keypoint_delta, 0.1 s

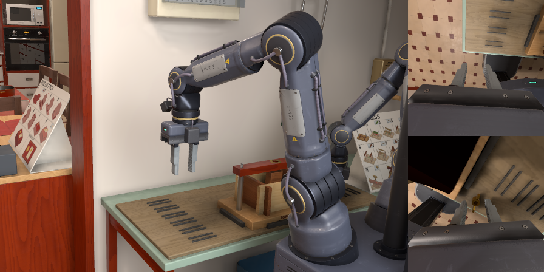R 449 557 1378, 0 100 0, 36 0 93, 38. L -35 368 1072, 0 100 0, 85 0 53, 37. Base. Camera 1402, 1 25 97, 100 -5 0

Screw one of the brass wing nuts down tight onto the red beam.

R500512499 L500500500500500500500500500 B500500500
